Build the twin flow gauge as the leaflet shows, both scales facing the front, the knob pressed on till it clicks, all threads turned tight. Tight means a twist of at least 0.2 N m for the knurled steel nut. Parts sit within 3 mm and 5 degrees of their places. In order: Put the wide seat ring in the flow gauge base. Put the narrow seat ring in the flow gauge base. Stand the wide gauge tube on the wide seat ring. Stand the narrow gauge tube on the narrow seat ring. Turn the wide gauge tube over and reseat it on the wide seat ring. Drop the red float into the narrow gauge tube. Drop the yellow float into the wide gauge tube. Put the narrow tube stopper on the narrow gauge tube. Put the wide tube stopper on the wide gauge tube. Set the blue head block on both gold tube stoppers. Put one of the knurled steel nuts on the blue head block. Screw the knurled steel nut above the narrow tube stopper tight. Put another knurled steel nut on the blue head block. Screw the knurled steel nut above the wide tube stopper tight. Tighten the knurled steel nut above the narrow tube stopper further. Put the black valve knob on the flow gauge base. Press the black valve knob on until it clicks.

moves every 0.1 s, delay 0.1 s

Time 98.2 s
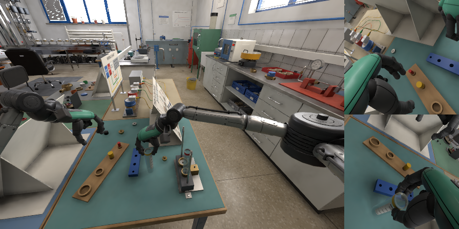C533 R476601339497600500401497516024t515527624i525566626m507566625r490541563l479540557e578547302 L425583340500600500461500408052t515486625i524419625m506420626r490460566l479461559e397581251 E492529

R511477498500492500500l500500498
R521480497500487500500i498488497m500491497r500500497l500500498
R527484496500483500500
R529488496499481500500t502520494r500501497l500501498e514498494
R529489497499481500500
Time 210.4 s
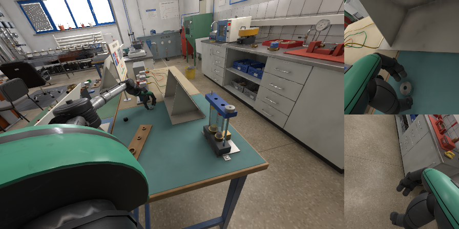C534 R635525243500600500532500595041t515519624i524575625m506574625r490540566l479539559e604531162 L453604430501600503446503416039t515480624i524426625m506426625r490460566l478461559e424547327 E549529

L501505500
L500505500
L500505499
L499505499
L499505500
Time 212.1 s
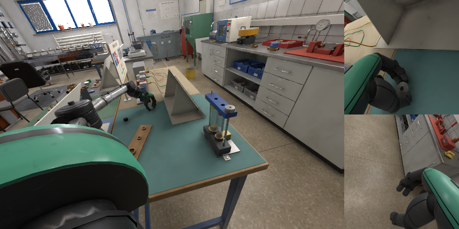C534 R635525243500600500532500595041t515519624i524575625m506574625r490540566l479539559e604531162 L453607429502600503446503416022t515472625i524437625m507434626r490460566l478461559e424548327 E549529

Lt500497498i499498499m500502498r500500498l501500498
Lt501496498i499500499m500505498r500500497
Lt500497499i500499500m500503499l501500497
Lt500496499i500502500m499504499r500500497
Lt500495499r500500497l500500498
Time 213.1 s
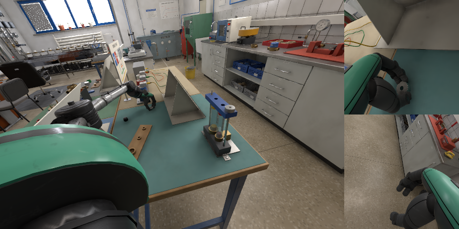C534 R635525243500600500532500595041t515519624i524575625m506574625r490540566l479539559e604531162 L453607429502600503446503416020t516470624i523438625m506434625r490460559l479460553e424548327 E549529

Lt500492498i500502499m500507498r500499498l500499498
L500496500t500491498i500503500
L501485499m500508498r499499499l500499499
L503473499499501499500
L507461497499503499500r500499499
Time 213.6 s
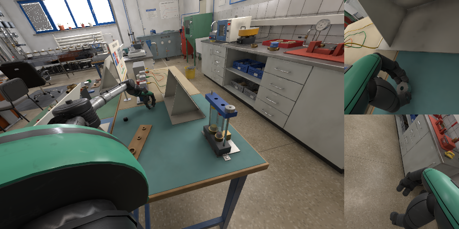C535 R635525243500600500532500595041t515519624i524575625m506574625r490540566l479539559e604531162 L454601429502600503446503416019t516471624i524439625m507434626r490458557l478458551e424546327 E549529

L511453495500504500500t499490497r500498499
L512449495500504500500
L513447495500504500500
L514448495500504500500
L513448495500504500500
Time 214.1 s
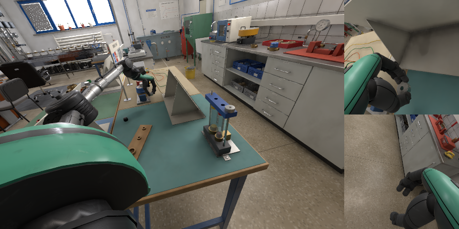C534 R635525243500600500532500595041t515519624i524575625m506574625r490540566l479539559e604531162 L460574427502600503440504420019t515470624i524439625m507434626r490457556l478458551e424541328 E549529

L513447494499505500500t501489497m499509496
L514447494499505500500t501488497i499503499
L516448493500505500500t501487497m499510496
L519450489500504500500i499504498
L523454483500504500500
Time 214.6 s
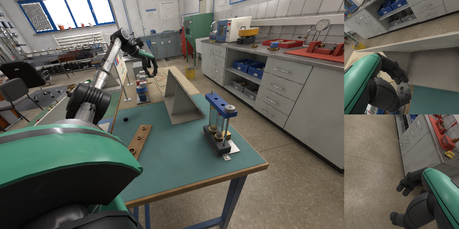C534 R635525243500600500532500595041t515519624i524575625m506574625r490540566l479539559e604531162 L468546423503600502434503425018t516470624i523439625m506435626r490457556l478458551e436537333 E549529

L527461476500504500500
L532470469500503500500
L535479465500502500500e493502498
L536488462499502500500e490504496
L537492460499502500500e492504497
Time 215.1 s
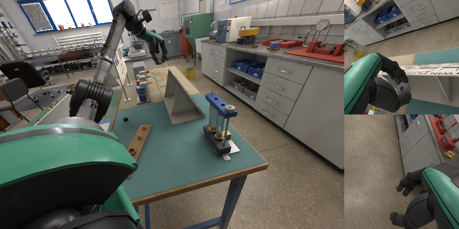C534 R635525244500600500532500595041t515519624i524575625m506574625r490540566l479539559e604531162 L486531407502600503430504429018t515470624i523440624m506435626r490457556l478458551e435537333 E549529

L537494459499502500500
L537495459t500487496i500502499
L538495459499502499500
L538498460
L539503461499502500500
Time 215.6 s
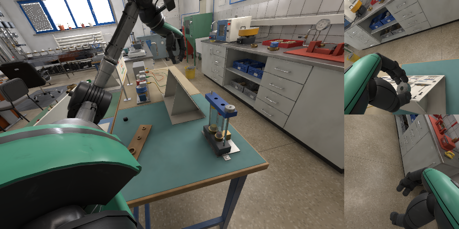C535 R634525243500600500532500595041t515519624i524575625m506574625r490540566l479539559e604531162 L506529385503600503428504430018t516470624i523439624m506435626r490457556l478458551e436539333 E549529

L540509463
L539515466
L536518469499501500500
L532518473
L526518479500501500500
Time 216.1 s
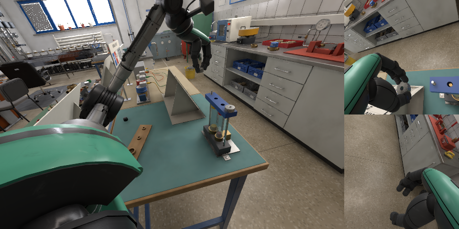C535 R634525243500600500532500595041t515519624i524575625m506574625r490540566l479539559e604531162 L526536367502600502427503432018t516470624i523439624m506435626r490457556l478458551e443543335 E549529

L518519486e502504500
L510515492
L503508497
hold
hold
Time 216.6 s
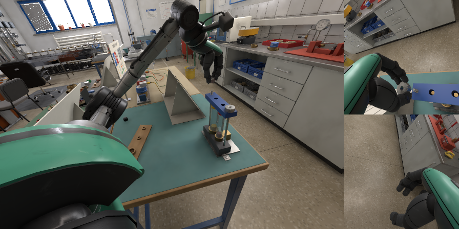C535 R635525243500600500532500595041t515519624i524575625m506574625r490540566l479539559e604531162 L531543363502600502427503432018t516470624i523439624m506435626r490457556l478458551e444545335 E549529

hold
hold
L503507500500501500500t499488496i499502500m500510496
L505515501
L504517501
L503514501
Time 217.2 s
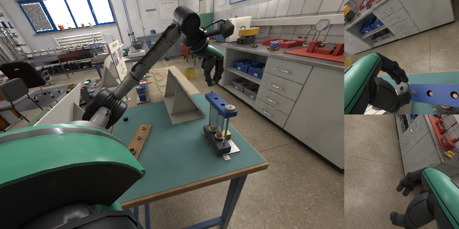C535 R635525243500600500532500595041t515519624i524575625m506574625r490540566l479539559e604531162 L532548363502600502426503433019t515470624i523439625m506435626r490457556l478458551e442546335 E549529

L501508500
L500502499
hold
hold
L500500500
L500502500
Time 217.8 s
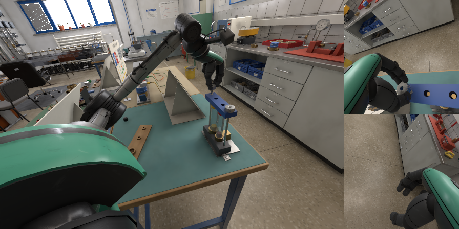C534 R635525243500600500532500595041t515519624i524575625m506574625r490540566l479539559e604531162 L533550363502600502426503433019t515470624i523439625m506435626r490457556l478458551e442547335 E549529

L500504500
L499505500
L499505500
L500504500
L500499500
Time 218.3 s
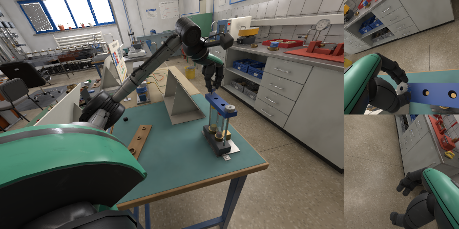C534 R635525243500600500532500595041t515519624i524575625m506574625r490540566l479539559e604531162 L533552363503600502426503433018t515470624i523439625m506435626r490457556l478458551e441547334 E549529

hold
hold
hold
hold
hold
